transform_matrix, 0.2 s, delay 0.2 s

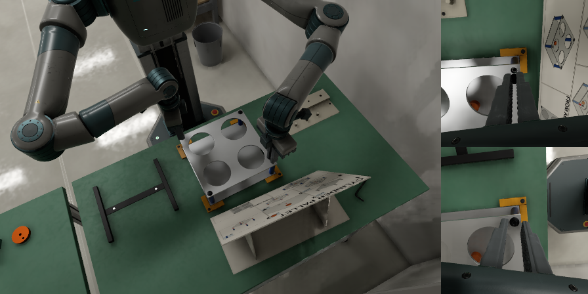R 424 -104 123, 1 0 -100, -97 25 -1, 22. L 662 126 130, 0 0 -100, 100 8 0, 8. Base. Camera 1015 -162 1013, -46 15 -87, 44 90 -7
right matrix: -0.245 -0.969 0.005 0.424 -0.969 0.245 -0.002 -0.104 0.001 -0.005 -1.000 0.123; gripper: 0.022
left matrix: -0.082 0.997 -0.001 0.662 0.997 0.082 0.003 0.126 0.003 -0.001 -1.000 0.130; gripper: 0.008
base: 0.000 0.000 0.000

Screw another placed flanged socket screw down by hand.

right matrix: -0.245 -0.969 0.005 0.425 -0.969 0.245 -0.003 -0.104 0.001 -0.005 -1.000 0.106; gripper: 0.016
left matrix: -0.082 0.997 -0.002 0.662 0.997 0.082 0.004 0.132 0.004 -0.001 -1.000 0.112; gripper: 0.000
